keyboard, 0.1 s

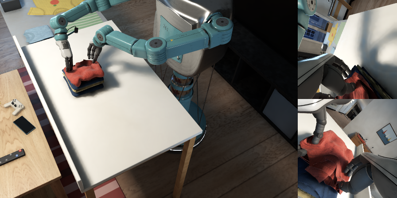R -384 1060 1110, -10 99 -13, 38 -8 -92, 26, tips 15 26 124, 21 68 125, 4 67 125. L -268 1061 1174, -28 92 -27, 42 -13 -90, 27, tips 15 -26 124, 21 -68 125, 4 -68 126. Base. Camera 1171, 2 76 65, 100 -3 0

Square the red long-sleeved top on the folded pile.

R> f3 L> f3
